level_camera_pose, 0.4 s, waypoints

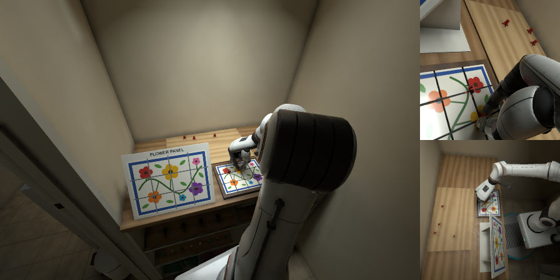R 151 610 553, 11 99 -6, -82 12 56, 0, tips 23 52 176, 24 78 179, 9 64 89, -14 61 79, -31 60 72. Base. Camera 1517, 0 62 79, 100 0 0
R538652388511599494418512556000t500500500i500500500m500500500r500500500l500500500 B500500500

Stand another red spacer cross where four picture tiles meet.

R539653388500600500416500555000t502512497i502488496l501500500
